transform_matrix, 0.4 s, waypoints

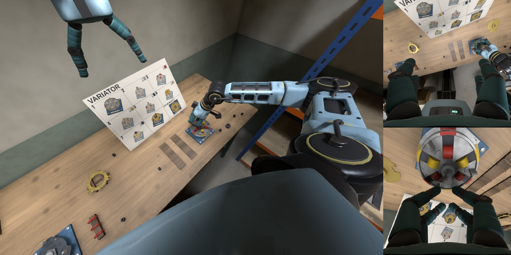R 464 -223 91, 26 29 -92, -74 67 0, 19, tips 18 -19 131, 19 17 131, -19 11 130, -19 -10 130. L 472 -4 454, 0 0 -100, 0 -100 0, 112, tips 19 66 131, 19 -66 131, -19 -66 131, -19 66 131. Base. Camera 117 -34 619, 49 -25 -83, -45 -89 0
right matrix: -0.616 -0.742 0.264 0.464 -0.682 0.670 0.294 -0.223 -0.395 0.001 -0.919 0.091; gripper: 0.019; thumb: 0.018 -0.019 0.131; index: 0.019 0.017 0.131; middle: -0.019 0.011 0.130; ring: -0.019 -0.010 0.130
left matrix: 1.000 0.000 -0.002 0.472 0.000 -1.000 0.002 -0.004 -0.002 -0.002 -1.000 0.454; gripper: 0.112; thumb: 0.019 0.066 0.131; index: 0.019 -0.066 0.131; middle: -0.019 -0.066 0.131; ring: -0.019 0.066 0.131
base: 0.000 0.000 0.000

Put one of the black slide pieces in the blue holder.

right matrix: -0.182 -0.980 0.080 0.447 -0.902 0.199 0.384 -0.314 -0.392 -0.003 -0.920 0.118; gripper: 0.022; thumb: 0.019 -0.019 0.131; index: 0.019 0.019 0.131; middle: -0.019 0.018 0.131; ring: -0.019 -0.017 0.131
left matrix: 1.000 0.000 -0.001 0.472 0.000 -1.000 0.002 -0.003 -0.001 -0.002 -1.000 0.454
base: 0.000 0.000 -0.001
